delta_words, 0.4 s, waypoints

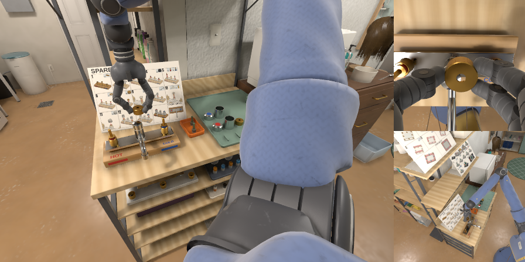R -229 336 586, 0 100 1, 94 -1 33, 31, tips 0 -27 176, 15 26 178, -15 26 178. Base. Head -56 37. Camera 521, 0 61 79, 100 0 0

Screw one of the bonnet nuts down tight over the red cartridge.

R left 89 down 10 near 66 ccw 18 close 15t500515495i500490497m500489497 B500500500
